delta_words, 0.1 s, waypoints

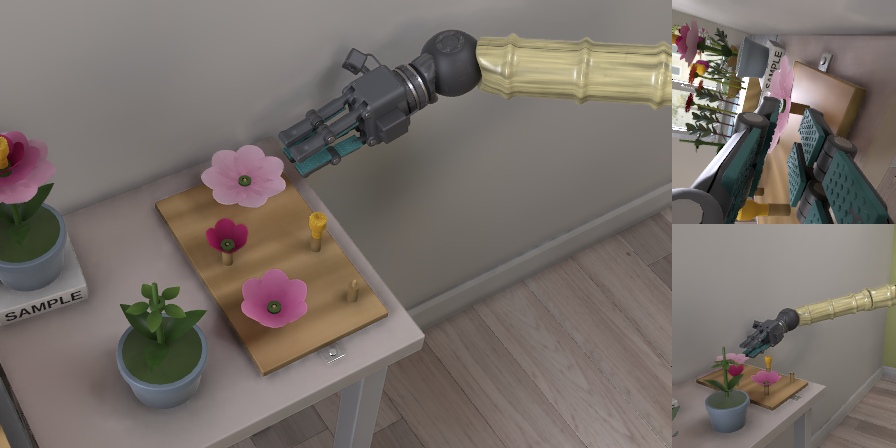R 23 900 857, -83 24 -51, 21 97 12, 19. Camera 951, 6 77 63, 100 -7 0

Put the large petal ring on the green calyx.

R right 0 tipaway 0 open 1
